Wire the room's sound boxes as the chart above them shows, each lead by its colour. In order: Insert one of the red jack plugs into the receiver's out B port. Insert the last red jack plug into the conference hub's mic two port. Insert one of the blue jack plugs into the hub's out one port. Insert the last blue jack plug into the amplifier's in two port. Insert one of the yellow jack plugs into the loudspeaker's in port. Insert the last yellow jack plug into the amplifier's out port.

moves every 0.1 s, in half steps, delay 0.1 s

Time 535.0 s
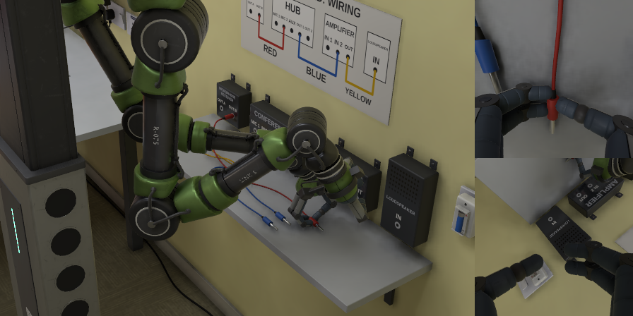C529 R562698567546566560472447580023t500479629i512519631m488519631e460700556 L548763633502600495591500541004t500510627i512490630m488488630e446692640

L498464500t500481486
L498454500
L498446500
L498446500
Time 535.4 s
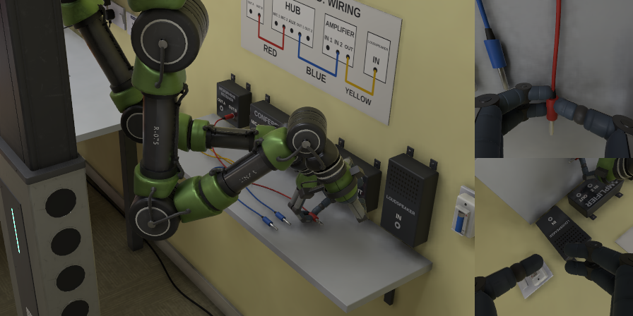C529 R562698567546566560472447580023t500479629i512519631m488519631e460700556 L548758633502600495591500541003t500509624i512490630m488487631e445692640

L498452500
L496464500
hold
hold
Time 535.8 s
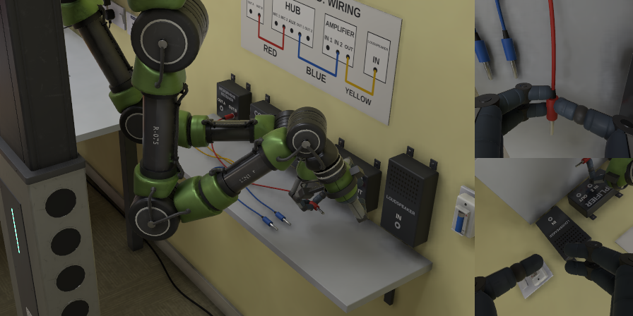C529 R562698567546566560472447580023t500479629i512519631m488519631e460700556 L548751633502600495591500541003t500509624i512490630m488487631e444693640

L498498500
hold
hold
L489490511498496500500
L478482522494490503500
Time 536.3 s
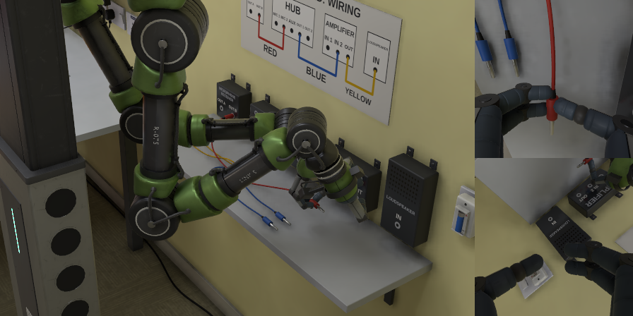C529 R562698567546566560472447580023t500479629i512519631m488519631e460700556 L548749633502600495591500541003t500509624i512490630m488487631e444693640

L469474535488478505500
L464472542482468506500
L462472544478462506500
L460474546479460508500
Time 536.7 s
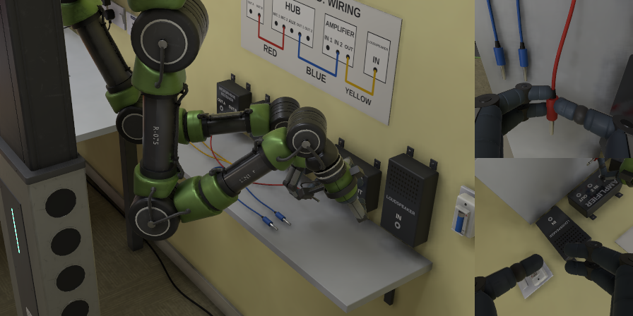C529 R562698567546566560472447580023t500479629i512519631m488519631e460700556 L543745639501599488585506552003t500509624i512490630m488487631e441694642

L460478546479460508500
L460482550477460508500
L460488550477460508500
L461490552477460508500
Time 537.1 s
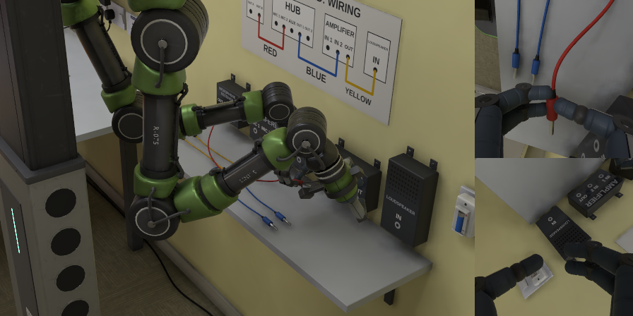C529 R562698567546566560472447580023t500479629i512519631m488519631e460700556 L536742646501597475570517569003t500509624i512490630m488487631e438695645

L461494552479460508500
L459500552479460508500
L459502552479460508500
L461502552477460508500
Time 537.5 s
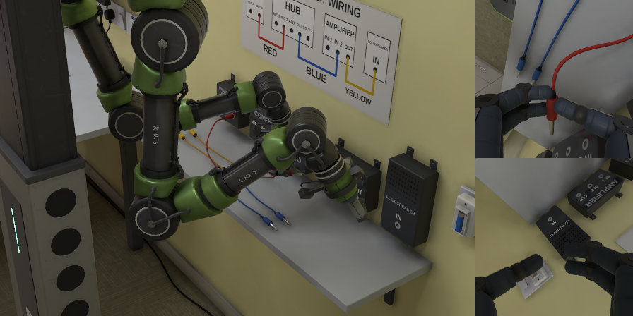C529 R562698567546566560472447580023t500479629i512519631m488519631e460700556 L530741655505593463551530581003t500509624i512490630m488487631e434697649

L459502552477460508500
L461502552476460506500
L461504552479460508500
L459504552479460508500
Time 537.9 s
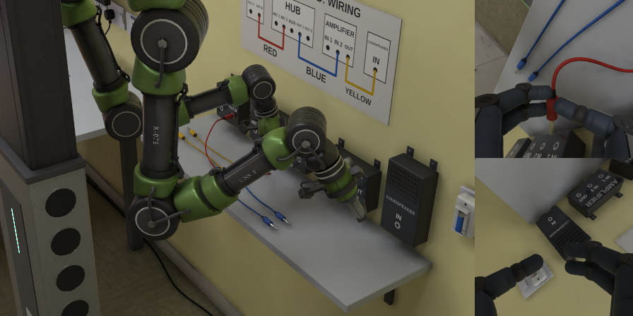C529 R562698567546566560472447580023t500479629i512519631m488519631e460700556 L523741664511587452529544585003t500509624i512490630m488487631e430698651

L459504552479460508500
L459504552477460508500
L461502552477460508500
L461502552477460508500
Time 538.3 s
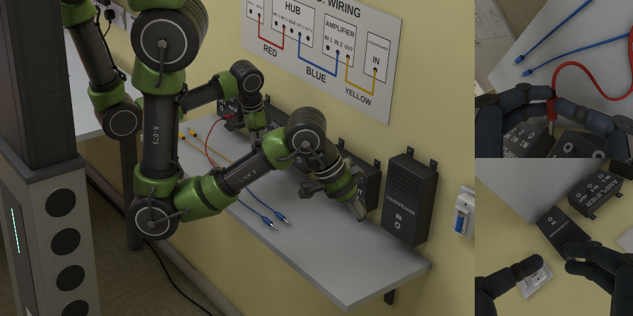C529 R562698567546566560472447580023t500479629i512519631m488519631e460700556 L517742672520580444506556583003t500509624i512490630m488487631e426698654

L458504550479460508500
L458504550479460508500
L460504550478460506500
L461502552478460506500
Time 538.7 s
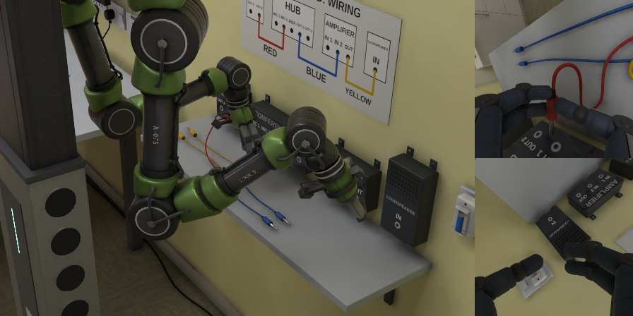C529 R562698567546566560472447580023t500479629i512519631m488519631e460700556 L511743680529574440487565575003t500509624i512490630m488487631e423699655

L464504562480464506500
L470504569482470506500
L495506571488480505500
L514504559
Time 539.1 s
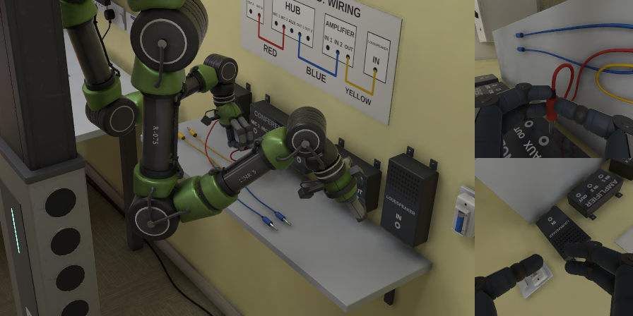C529 R562698567546566560472447580023t500479629i512519631m488519631e460700556 L505743692541568439469574560003t500509624i512490630m488487631e422699658

L518502539
hold
L502498504
hold
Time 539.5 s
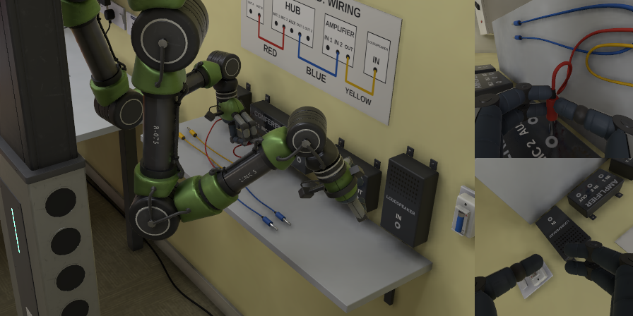C529 R562698567546566560472447580023t500479629i512519631m488519631e460700556 L507744698542567439466574558003t500509624i512490630m488487631e426697663

hold
hold
hold
hold
L500500498
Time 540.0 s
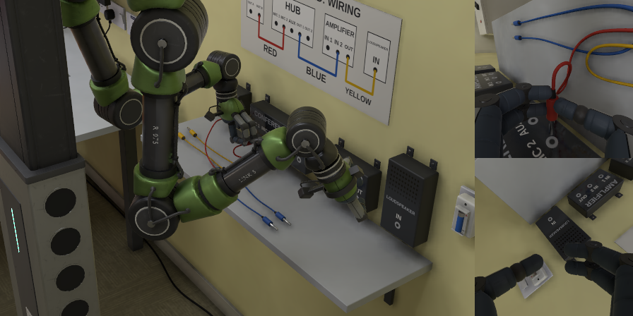C529 R562698567546566560472447580023t500479629i512519631m488519631e460700556 L507744698542567439466574558003t500509624i512490630m488487631e426697663

hold
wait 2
L507500505502498498500
L513502511502498496500
L515500513
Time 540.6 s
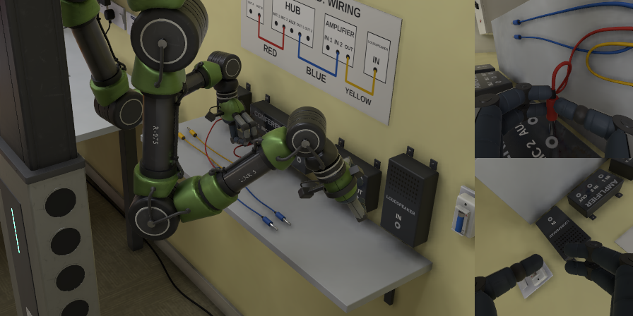C529 R562698567546566560472447580023t500479629i512519631m488519631e460700556 L508744698543567439466574558003t500509624i512490630m488487631e426697663

L513500511
L511498509
L509498507
L511498507504494496500
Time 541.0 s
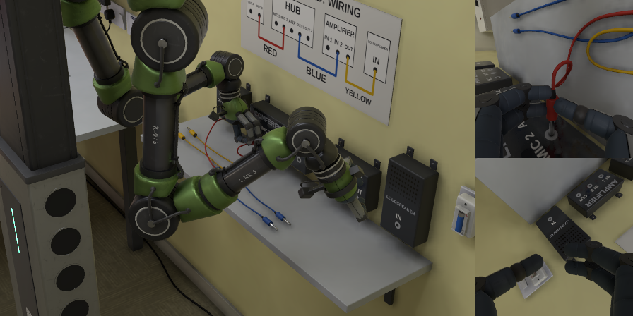C529 R562698567546566560472447580023t500479629i512519631m488519631e460700556 L511744700544567440467574558003t500509624i512490630m488487631e428696665

L511498509505488491500
L511496511507484487500
L509496511507484487500
hold
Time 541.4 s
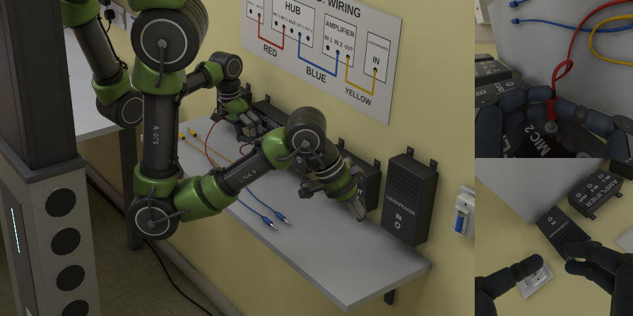C529 R562698567546566560472447580023t500479629i512519631m488519631e460700556 L513744702550566444467574558003t500509624i512490630m488487632e427696664

L507496507503494494500
hold
hold
hold
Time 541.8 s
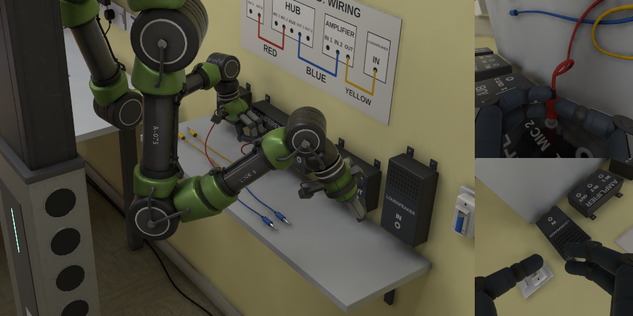C529 R562698567546566560472447580023t500479629i512519631m488519631e460700556 L514744703554566447467574558003t500509625i512490630m488487632e426697663

hold
L502494504
L505494508
L509494509
L511494511
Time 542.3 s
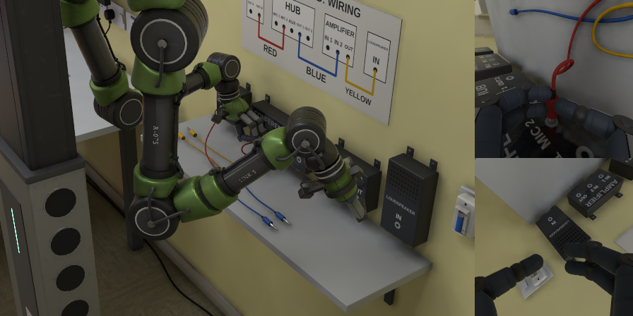C529 R562698567546566560472447580023t500479629i512519631m488519631e460700556 L514744703554566447467574558003t500509625i512490630m488487632e426697664

L513494513
L515494513
L517494514
L515496513
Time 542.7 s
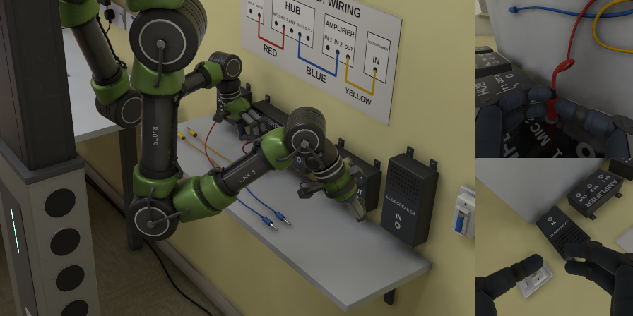C529 R562698567546566560472447580023t500479629i512519631m488519631e460700556 L515744704554566447467574558003t500509625i512490630m488487632e427696665

hold
hold
L505494506
hold
hold
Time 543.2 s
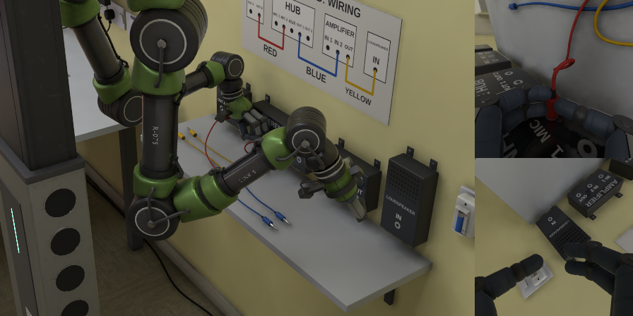C529 R562698567546566560472447580023t500479629i512519631m488519631e460700556 L516744705554566447467574558003t500509625i512490630m488487632e429696666

L509494507
L511494509
L511494511
hold
L507494507
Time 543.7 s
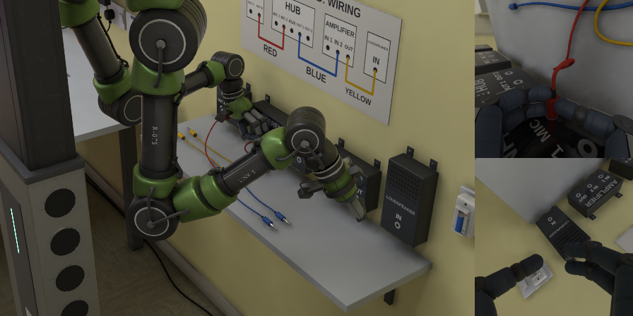C529 R561698567546565560472447580023t500479629i512519631m488519631e460700556 L517744705554566447467574558003t500509625i512490630m488487632e429696666

L503494506
L500494502
L496494500
hold
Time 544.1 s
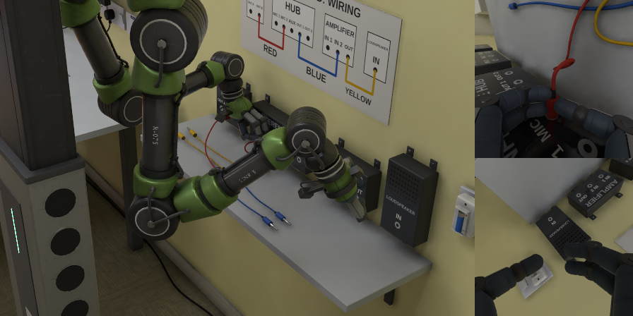C529 R562698567546566560472447580023t500479629i512519631m488519631e460700556 L517744705554566447467574558003t500509625i512490630m488487632e429696666

L496496500
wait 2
Lt500483487i500517488m500519486
Lt500493496i500507495m500509493
Lt500507503i500495500m500497498
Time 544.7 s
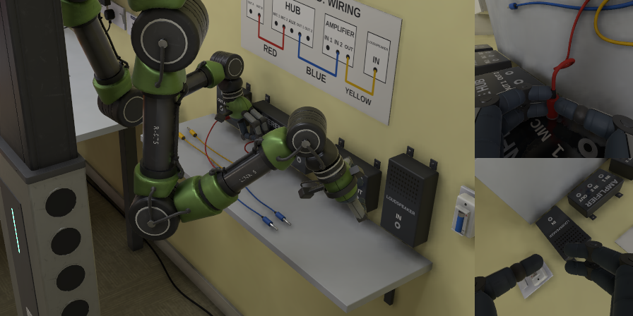C529 R562698567546566560472447580023t500479629i512519631m488519631e460700556 L516744705554566447467574558003t500509625i512490630m488488631e428696665

Lt500512504i500490500m500492499
Lt500513504i500490500m500491500
hold
Lt500502501i500498501m500498501
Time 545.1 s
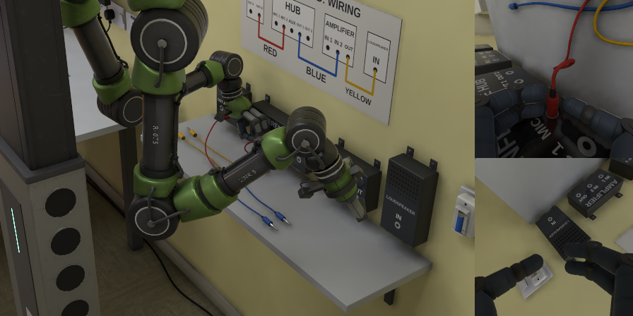C529 R562698567546566560472447580023t500479629i512519631m488519631e460700556 L516744705554566448467574558023t500521629i512481630m488481630e428696665

hold
L490488499t500499500i500501500
L476472502
L458454500502504500500
L441442491508512499500
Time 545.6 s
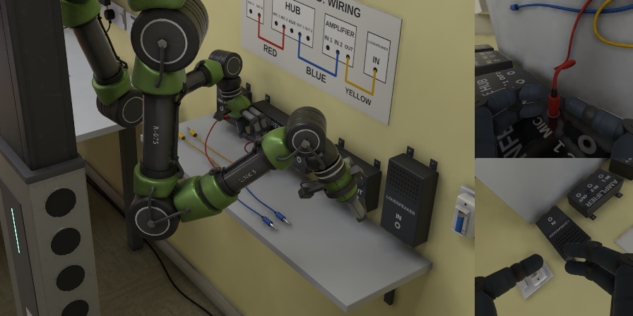C529 R562698567546566560472447580023t500479629i512519631m488519631e460700556 L515742705554566448467574559024t500521630i512480631m488480631e427696665

L434442478514522499500
L438450462520532498500
L455462448522538500500
L478472434524542500500
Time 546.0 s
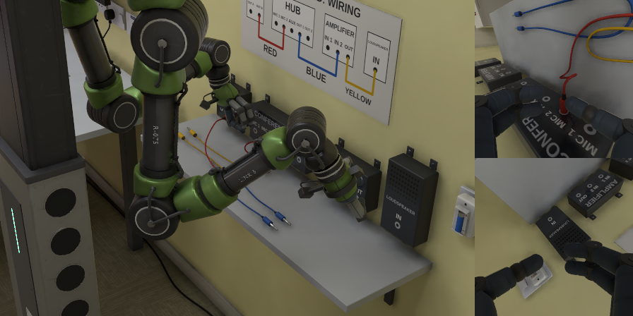C529 R562698567546566560472447580023t500479629i512519631m488519631e460700556 L506734703551568447472571565024t500521630i512480631m488480631e421698660

L497482424524542498500
L511490419526542498500
L519494418526540498500
L520496418526540498500
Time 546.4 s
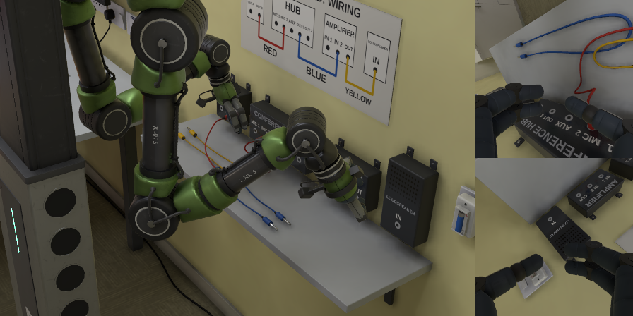C529 R562698567546566560472447580023t500479629i512519631m488519631e460700556 L503730690537577447492559580024t500521630i512480631m488480631e418700654

L520496418524542498500
L521496420524542498500
L521496420524542498500
L521496420524540498500
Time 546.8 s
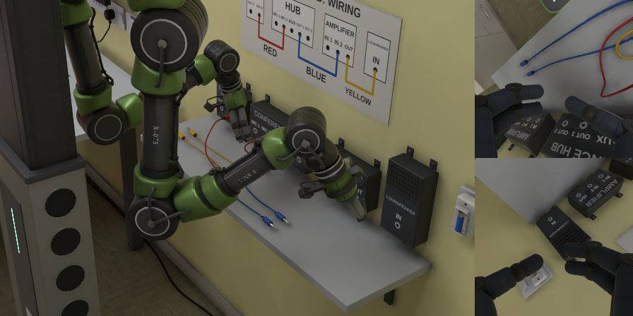C529 R562698567546566560472447580023t500479629i512519631m488519631e460700556 L506729676525584452514546588024t500521630i512480631m488480631e416700650

L520496418524540498500
L520496418524540498500
L520496418526540496500
L520496418526540496500
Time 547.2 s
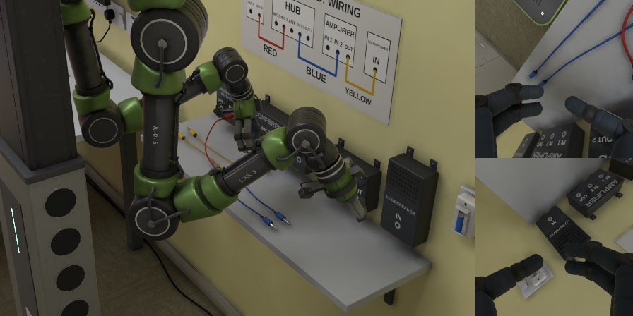C529 R562698567546566560472447580023t500479629i512519631m488519631e460700556 L510729664516590459533534588024t500521630i512480631m488480631e416700648

L519496418524542498500
L519496418524542498500
L519500418524540498500
L520502418524540498500
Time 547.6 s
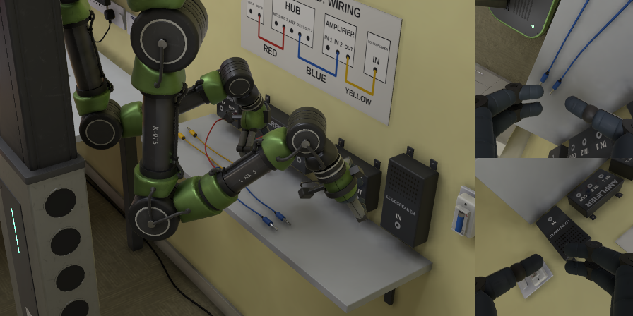C529 R562698567546566560472447580023t500479629i512519631m488519631e460700556 L514729649508596472556519580024t500521630i512480631m488480631e418700646

L517516424524540498500
L514536436524542498500
L508560455524538498500
L504580476520532498500
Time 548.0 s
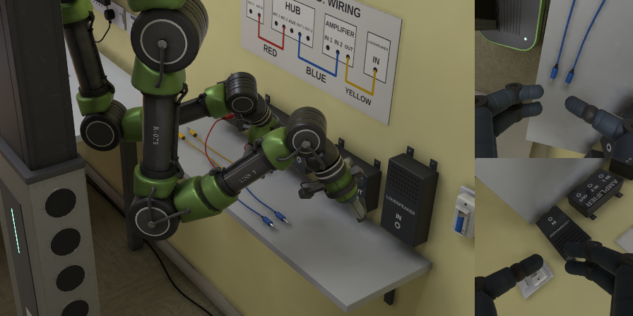C529 R562698567546566560472447580023t500479629i512519631m488519631e460700556 L517730637504599484572509569024t500521630i512480631m488480631e420700643

L499588490514524499500
L498584498
L496564500
L496536500
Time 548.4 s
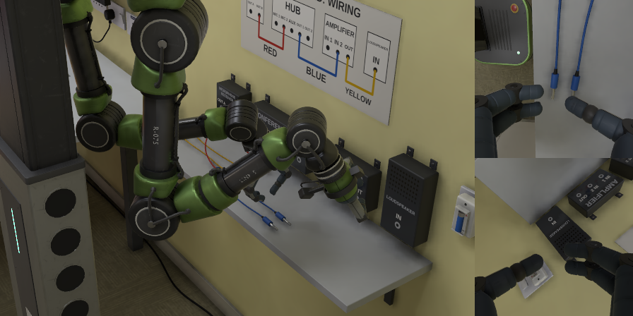C529 R562698567546566560472447580023t500479629i512519631m488519631e460700556 L518745633502600495584501554024t500521630i512480631m488480631e418700643

hold
hold
hold
hold
hold
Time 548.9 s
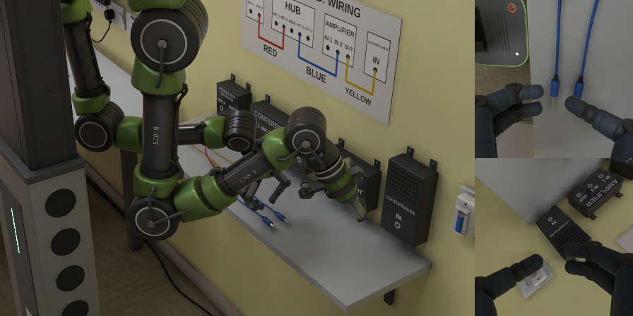C529 R562698567546566560472447580023t500479629i512519631m488519631e460700556 L518750633502600495584501554024t500521630i512480631m488480631e417700643

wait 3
L500508500
L500522500502500498500
L502542500
L500554498
L500552498
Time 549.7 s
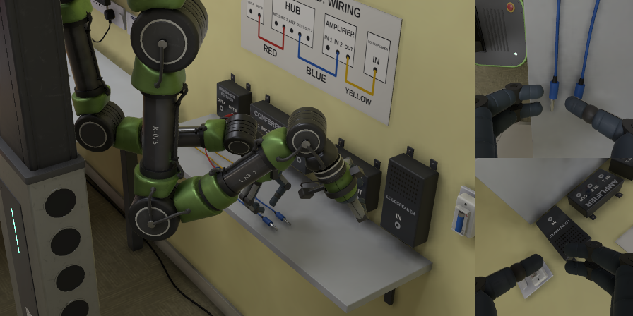C529 R562698567546566560472447580023t500479629i512519631m488519631e460700556 L518753633503600495584500554024t500521630i512480631m488480631e417700643

L500542498
L500530500
L498520500
hold
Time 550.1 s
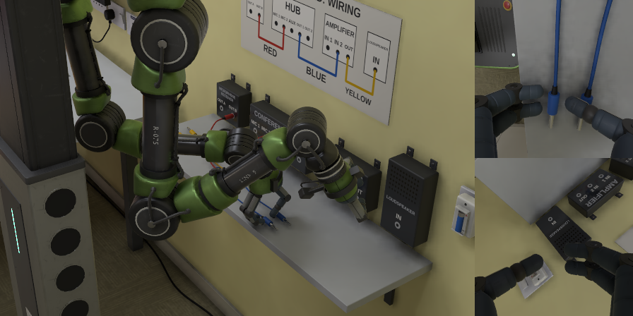C529 R562698567546566560472447580023t500479629i512519631m488519631e460700556 L519761633503600495584500554024t500521630i512480631m488480631e417700643

hold
L496502500
hold
hold
Lt500495501i500505500m500505500
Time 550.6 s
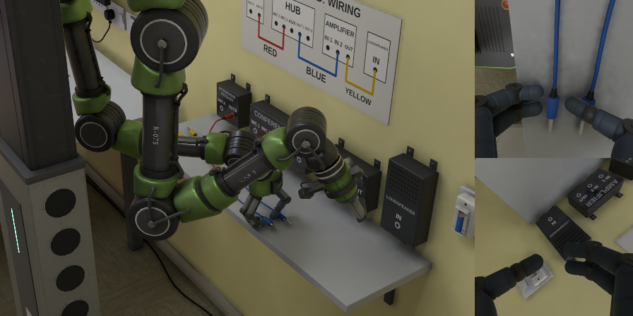C529 R562698567546566560472447580023t500479629i512519631m488519631e460700556 L519763633503600496584499554024t500521629i512480631m488480631e417700643

hold
Lt500495500i500505500m500506499
Lt500495500i500505500m500506500
Lt500495500i500505500m500505500
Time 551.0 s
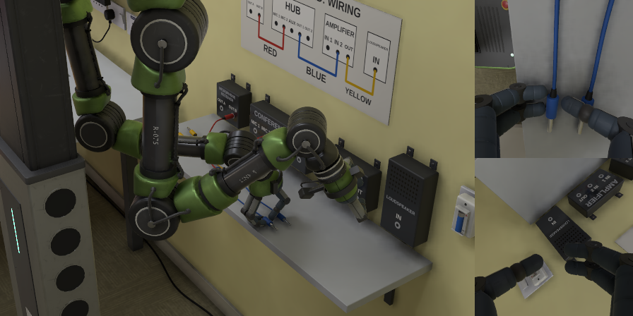C529 R562698567546566560472447580023t500479629i512519631m488519631e460700556 L519762633503600496584499554014t500516629i512485631m488484631e417700643

Lt500495500i500505500m500505500
Lt500501500i500505500m500500499
Lt500496497i500504498m500505497
Lt500485490i500512493m500513493
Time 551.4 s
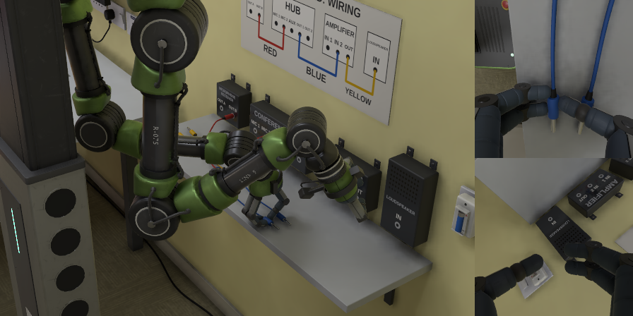C529 R562698567546566560472447580023t500479629i512519631m488519631e460700556 L519762633503600496584499554008t500513629i512489631m488487632e417700643

Lt500477482i500518488m500520488
L498496500t500476480i500519487m500521487
L498488500m500521486
L498476500t500480484
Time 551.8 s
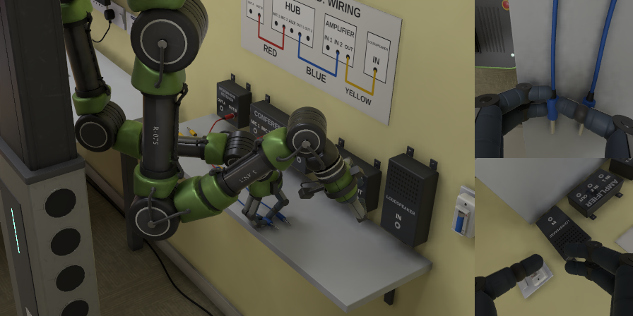C529 R562698567546566560472447580023t500479629i512519631m488519631e460700556 L518763633503600495584500554003t500509626i512490630m488488631e417700643

L498464500
L498456500
L498448500
L498448500
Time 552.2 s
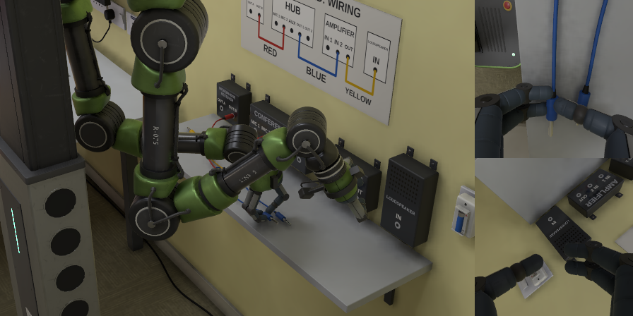C529 R562698567546566560472447580023t500479629i512519631m488519631e460700556 L519759633503600495584500554002t500508625i512490630m488487632e417700643

L498452500
L498464500
hold
hold
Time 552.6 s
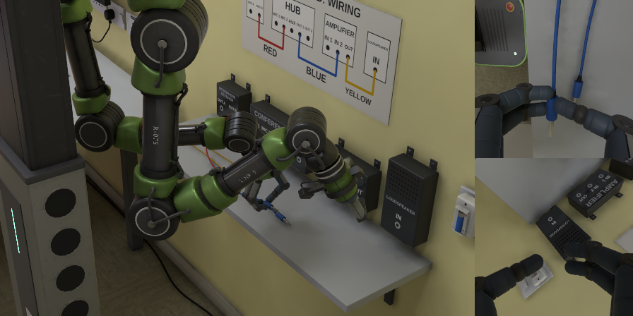C529 R562698567546566560472447580023t500479629i512519631m488519631e460700556 L519750633503600495584500554002t500508625i512490630m488487632e417700643

hold
hold
L497490508498494500500
L497482516494486503500
L496476526486476505500
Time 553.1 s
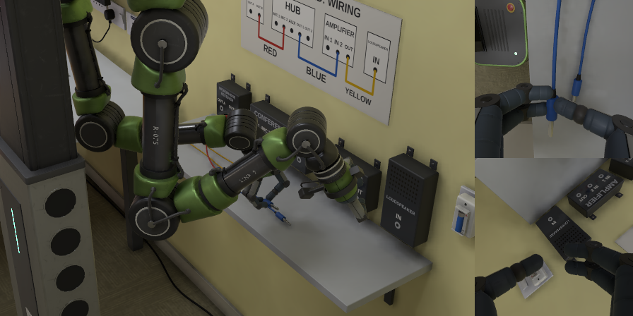C529 R562698567546566560472447580023t500479629i512519631m488519631e460700556 L518749633503600495584500554002t500508625i512490630m488487632e417700643

L497474532482466506500
L495476535479460508500
L496478539479458508500
L494480539479458508500
